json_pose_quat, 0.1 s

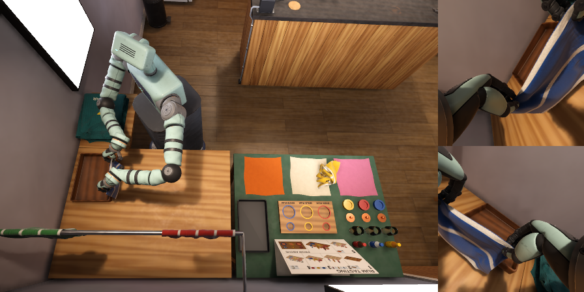R 445 138 183, 15 19 -97, 78 -63 -1, 2, tips 14 34 103, 18 48 105, 4 49 104. L 545 267 181, 15 19 -97, -78 62 0, 0, tips 13 -36 102, 17 -48 105, 3 -48 104. Base. Camera 283 811 1495, -27 -26 -93, -77 63 4
{"right": {"position": [0.445, 0.138, 0.183], "rotation": [0.057, -0.895, -0.429, -0.109], "gripper": 0.002, "thumb": [0.014, 0.034, 0.103], "index": [0.018, 0.048, 0.105], "middle": [0.004, 0.049, 0.104]}, "left": {"position": [0.545, 0.267, 0.181], "rotation": [0.111, -0.431, 0.894, 0.055], "gripper": 0.000, "thumb": [0.013, -0.036, 0.102], "index": [0.017, -0.048, 0.105], "middle": [0.003, -0.048, 0.104]}, "base": [0.000, 0.000, 0.000]}

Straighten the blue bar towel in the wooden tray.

{"right": {"position": [0.433, 0.151, 0.179], "rotation": [0.054, -0.894, -0.429, -0.116], "gripper": 0.000, "thumb": [0.015, 0.045, 0.099], "index": [0.017, 0.040, 0.102], "middle": [0.003, 0.046, 0.103]}, "left": {"position": [0.533, 0.280, 0.177], "rotation": [0.117, -0.430, 0.893, 0.059], "thumb": [0.015, -0.046, 0.098], "index": [0.017, -0.039, 0.101], "middle": [0.004, -0.045, 0.103]}}
